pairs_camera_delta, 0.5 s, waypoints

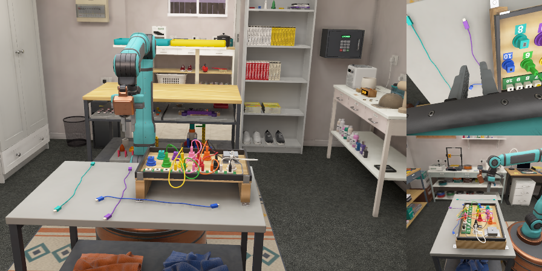R -269 -26 1407, -1 98 19, 100 1 1, 21. Camera 568, 2 -96 -29

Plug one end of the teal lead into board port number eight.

position x=-141 y=+50 z=+66 rotation rx=+37.2 ry=-1.0 rz=+0.9
